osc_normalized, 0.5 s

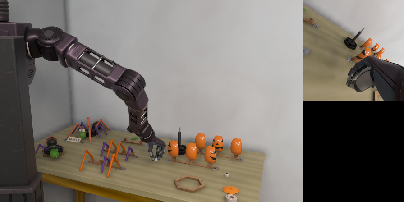R 216 -533 50, 0 0 -100, 56 -83 0, 8, tips 13 28 104, 20 48 106, 5 49 105, -9 34 50, -18 33 45. Base. Camera -1007 -462 611, 97 -4 -24, -4 -100 0

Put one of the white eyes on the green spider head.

[0.047, 0.175, 0.139, -0.006, -0.009, 0.168, 1.00, 0.000, 0.000, 0.000, 0.000, 0.000, 0.000, 0.000, 0.000, 0.000, 0.003, 0.008, -0.006, -0.005, 0.012, -0.009, 0.000, 0.000, 0.000]
